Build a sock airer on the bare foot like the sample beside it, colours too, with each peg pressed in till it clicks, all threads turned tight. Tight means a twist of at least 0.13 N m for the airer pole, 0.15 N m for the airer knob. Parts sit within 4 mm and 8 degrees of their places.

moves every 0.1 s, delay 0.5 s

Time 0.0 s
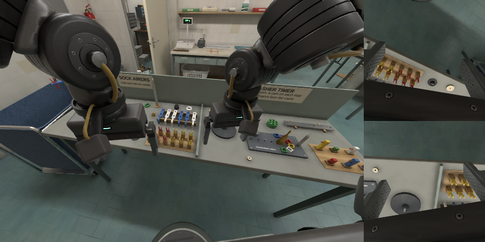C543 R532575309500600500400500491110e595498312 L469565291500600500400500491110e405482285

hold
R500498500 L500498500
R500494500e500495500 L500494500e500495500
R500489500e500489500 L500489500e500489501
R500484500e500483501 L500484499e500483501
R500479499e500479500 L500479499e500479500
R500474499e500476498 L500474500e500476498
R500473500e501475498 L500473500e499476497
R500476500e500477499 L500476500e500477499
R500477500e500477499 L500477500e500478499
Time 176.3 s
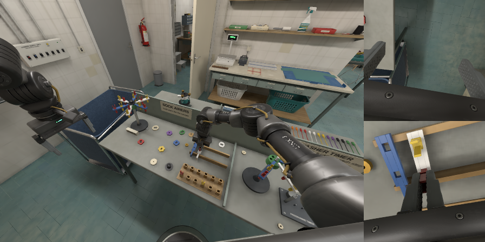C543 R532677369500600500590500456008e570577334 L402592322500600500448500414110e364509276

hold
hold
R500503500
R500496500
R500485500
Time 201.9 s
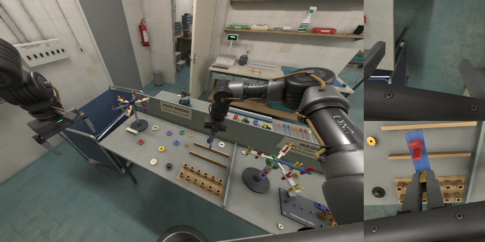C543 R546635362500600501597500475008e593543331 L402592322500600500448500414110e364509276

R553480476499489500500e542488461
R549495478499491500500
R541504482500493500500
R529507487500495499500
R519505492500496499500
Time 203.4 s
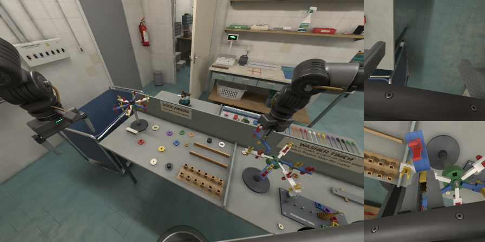C543 R594611340500600500600500509008e635525297 L402592322500600500448500414110e364509276

R537511503
R533520503e510511491
R520522502
R507519502
R499512501
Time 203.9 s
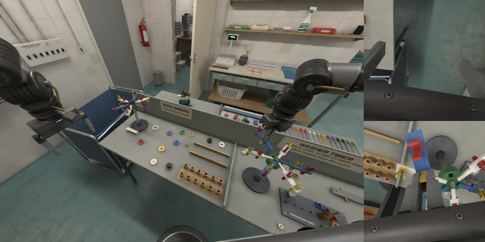C543 R601611340500600500600500509008e638527294 L402592322500600500448500414110e365509276

R498506500
hold
hold
hold
hold
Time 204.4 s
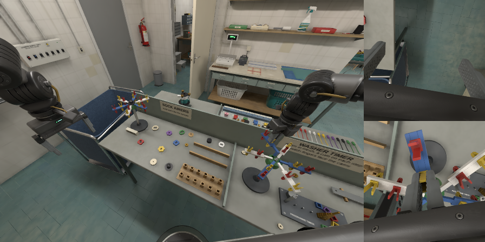C543 R609621341500600500600500509008e640532293 L402592322500600500448500414110e364509275

hold
hold
hold
R499499500
hold
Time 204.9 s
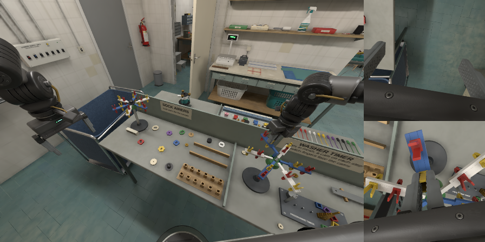C543 R609621341500600500600500509008e640532293 L402592322500600500448500414110e364509276

hold
hold
hold
R500500499
R500501499
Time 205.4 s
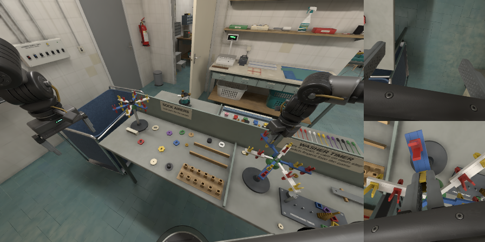C543 R609621341500600500600500509008e640532293 L402592322500600500448500414110e364509276

R500503499
R500505500
R500506500
R500506500
R500505500
R500505500
R500506499
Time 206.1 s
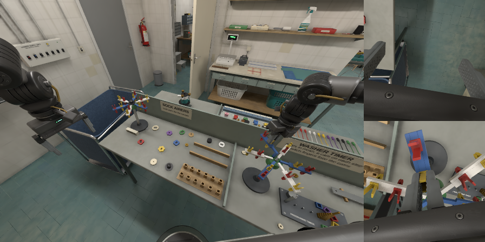C543 R609622341500600500600500509008e640533293 L402592322500600500448500414110e364509276

R500506499
R500506500
R500506500
R500505500
R500505500
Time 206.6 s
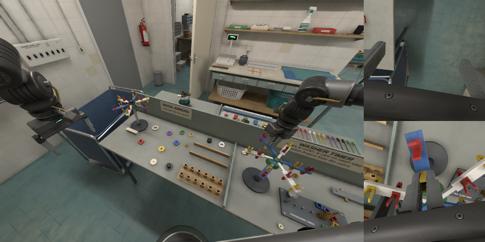C543 R609625341500600500600500509008e640534294 L402592322500600500448500414110e364509276

R500504499
hold
R499501499
hold
R500500500
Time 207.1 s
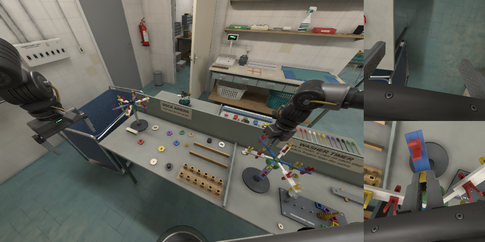C543 R609628341500600500600500509008e640536294 L402592322500600500448500414110e364509276

hold
hold
R502500500500504500500
R505500500500507500500
R505500500500506500500
